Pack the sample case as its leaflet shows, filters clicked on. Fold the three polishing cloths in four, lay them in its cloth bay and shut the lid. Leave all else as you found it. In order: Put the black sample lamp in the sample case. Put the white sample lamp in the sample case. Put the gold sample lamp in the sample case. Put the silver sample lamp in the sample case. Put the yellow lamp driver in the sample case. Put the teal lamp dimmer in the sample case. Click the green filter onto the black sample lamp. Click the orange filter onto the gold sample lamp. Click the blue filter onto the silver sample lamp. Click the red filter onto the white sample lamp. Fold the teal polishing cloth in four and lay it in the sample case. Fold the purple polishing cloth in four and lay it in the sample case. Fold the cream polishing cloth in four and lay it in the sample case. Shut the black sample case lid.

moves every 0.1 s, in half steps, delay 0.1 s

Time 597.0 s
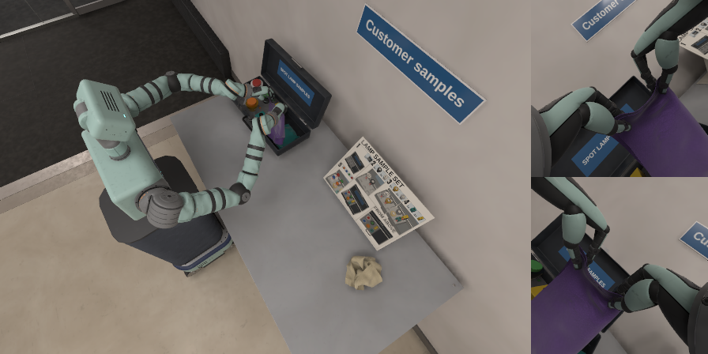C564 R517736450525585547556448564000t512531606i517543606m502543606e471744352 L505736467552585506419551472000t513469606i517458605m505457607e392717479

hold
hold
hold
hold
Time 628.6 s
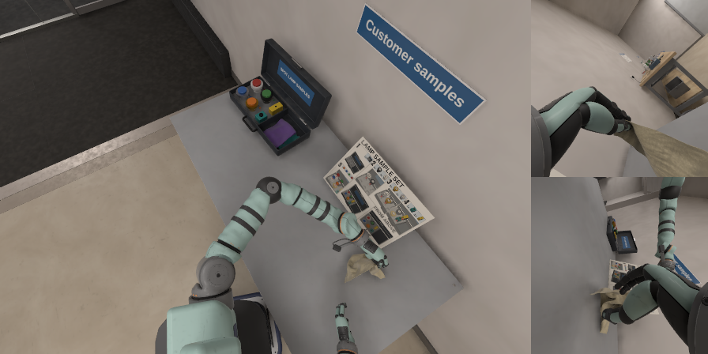C564 R569769242544579542473467591039t512513605i518565605m503565605e548724132 L598739282544581462439558554000t512468606i519460605m507460606e500695336

R488488495494494481500m500501500e502496498 L486452499
R488488497498494482500i500501500m500501500e498502496 L486454499502502502500
R488486497500492482500i500501500e496504496 L486452499502502502500
R486488497500492480500t500499500i500502500m500501500 L484452498
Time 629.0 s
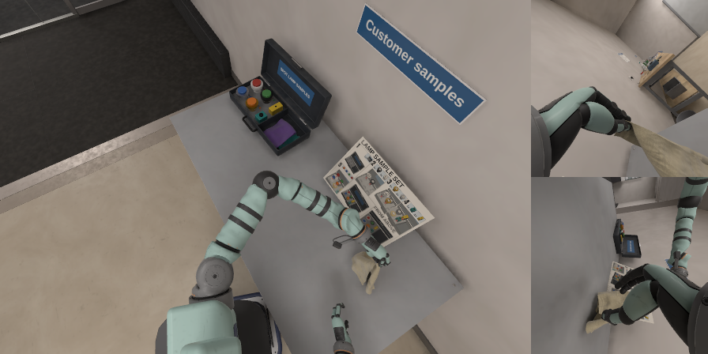C564 R567766242553574542465474590041t512512605i518566605m503566605e548725131 L595729282542583462438556555000t512468606i519461605m507460606e498685336

R486490497498492480500m500501500 L484454498502502500500
R486488499498492482500t500498500m500502500 L486456499
R486490499500492482500i500501500 L486456499502502502500
R486490501500494482500i500501500 L484456496
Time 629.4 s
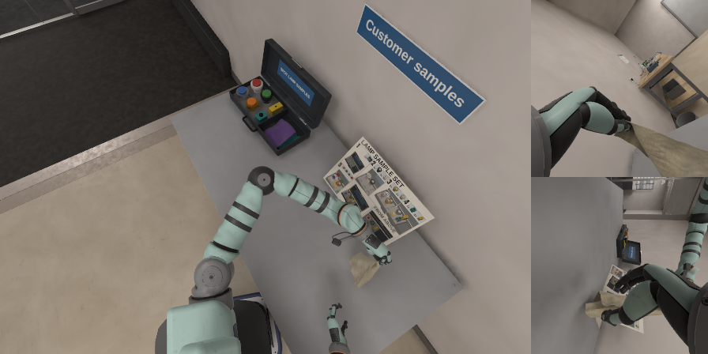C564 R565764242560566545456481588044t512511605i518568605m503568605e547726130 L592720282541583463439555556000t512468606i519461605m507460606e495678336

R488490501500494480500 L484454496502502502500
R486490501500492480500t500498500i500501500m500501500 L486454499
R486490501498492482500i500501500 L486458499502502502500
R488492503498492482500i500502500m500502500 L484458496
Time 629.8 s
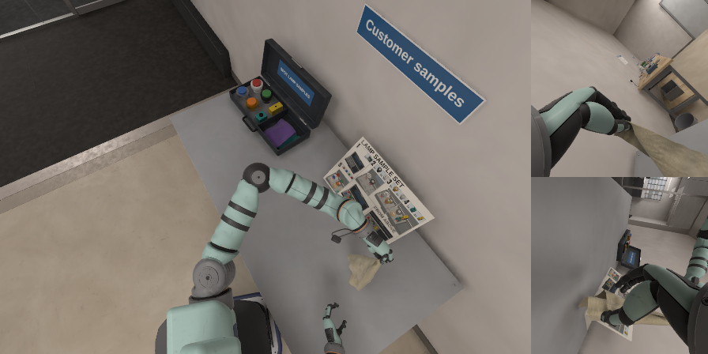C564 R562762242567557548449488585047t512510605i518569605m503569605e546728130 L589711282539584463439554558000t512468606i519461605m507460606e492671335

R487492505500492480500m500501500 L484458496502502500500
R487492505500492482500m500501500 L486460499
R490494503500494484500 L486462497500502502500
R490494503499494486500 L488468497500502502500
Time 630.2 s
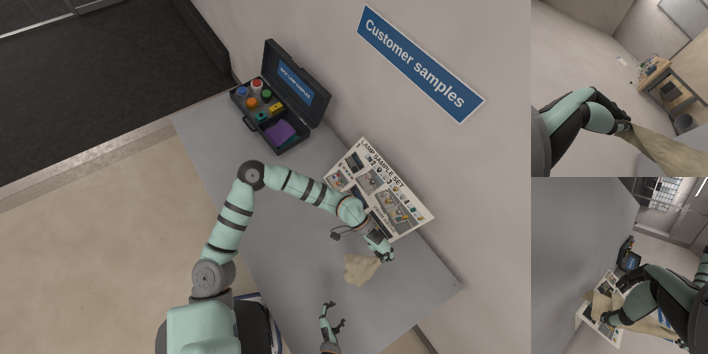C564 R561761244571548551443496582049t512509605i518570605m503570605e546730130 L587702282538585463439553559000t512468606i519461605m507459606e488666334

R492494503499496490500 L492478497
R496496502499498494500 L494486497
R498498500500498496500 L496490498
hold
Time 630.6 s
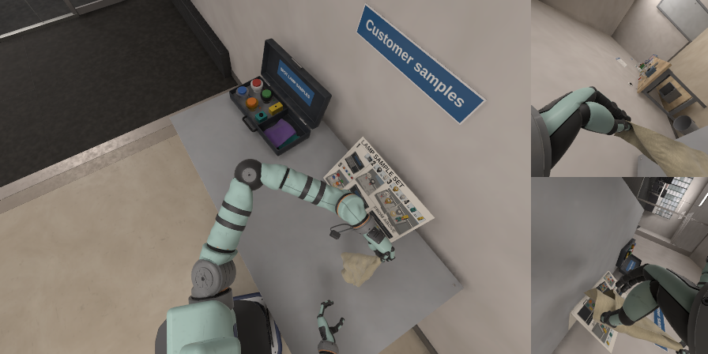C564 R560761244573544553441500581049t512509605i518570605m503570605e546730131 L586699281538585463439553559000t512468606i519461605m507459606e487664334

hold
hold
hold
hold
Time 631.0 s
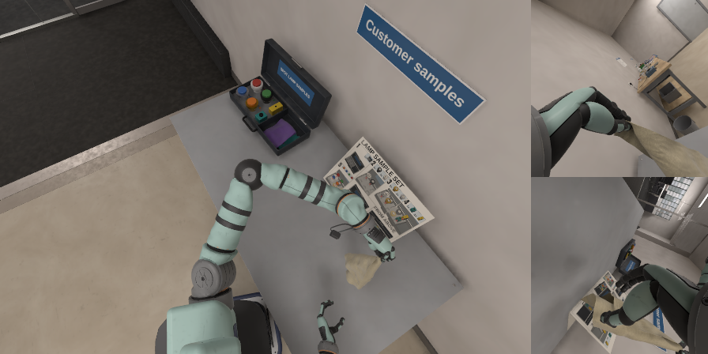C564 R560761244573544553441500581049t512509605i518570605m503570605e546730131 L586699281538585463439553559000t512468606i519461605m507459606e487664334

hold
hold
hold
hold
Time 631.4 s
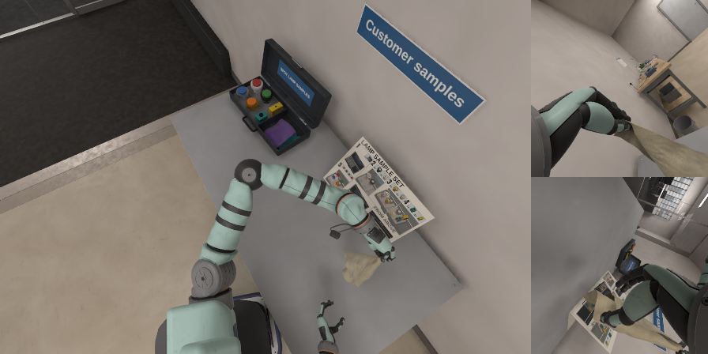C564 R560761244573544553441500581049t512509605i518570605m503570605e546730131 L586699281538585463439553559000t512468606i519461605m507459606e487664334

hold
hold
hold
hold
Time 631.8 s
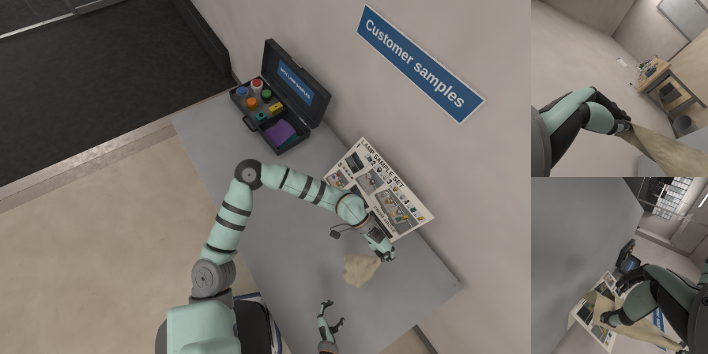C564 R560761244573544553441500581049t512509605i518570605m503570605e546730131 L586699281538585463439553559000t512468606i519461605m507459606e487664334

hold
hold
hold
hold
